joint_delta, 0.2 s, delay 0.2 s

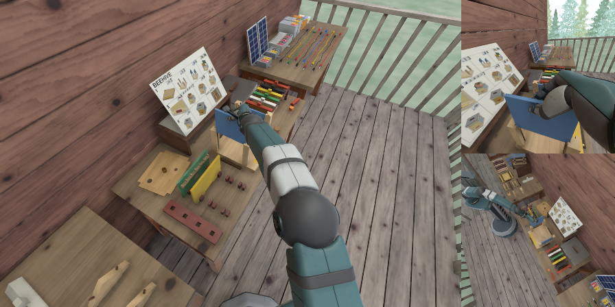R joints -79 60 55 7 58, 184 836 298, -41 59 -70, 80 59 3, 3, tips 15 37 124, 21 54 126, 5 55 125. Torso joints 689. Base. Head 70 53. Camera -34 243 873, 21 57 -80, 94 -35 0

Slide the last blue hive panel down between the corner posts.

R500538495468500497t505533484i498477489m500490494 B500500500
